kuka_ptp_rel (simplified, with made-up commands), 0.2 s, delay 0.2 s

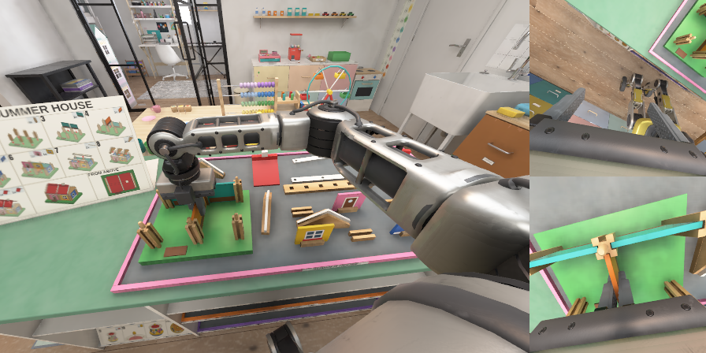R joints 84 13 -88 87 -96 90 -88, 444 -2 69, 0 0 -100, -32 -95 0, 5. L joints 20 115 17 125 -47 104 -140, 242 323 318, 0 0 -100, 0 -100 0, 110. Torso joints 360. Base. Head -25 42. Camera 116 -35 440, 67 -32 -67, -42 -91 0

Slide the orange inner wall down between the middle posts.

R: GRIP(20.0)
L: PTP_REL {A1 0.05, A2 -0.02, A3 -0.01, A4 0.02, A5 0.01, A6 0.02, A7 0.02}
